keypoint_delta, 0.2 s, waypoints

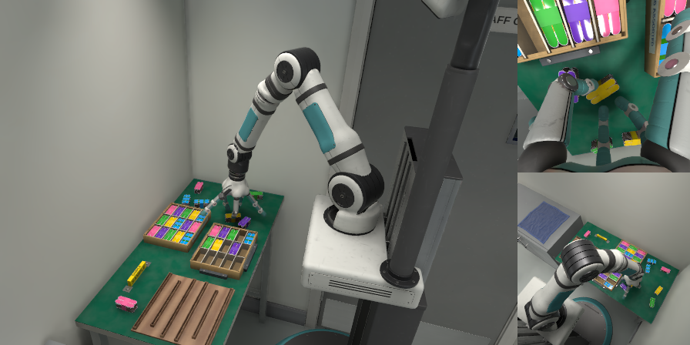R -58 881 1199, -8 100 -1, -15 0 99, 39, tips 0 -27 146, 113 -37 129, 16 22 146, -16 22 146, -112 -36 130. Base. Camera 917, 2 51 86, 100 -4 0

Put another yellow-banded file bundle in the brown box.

R500504500499500504501500495t500500500i500500500m500500500r500500500l498499498 B500500500
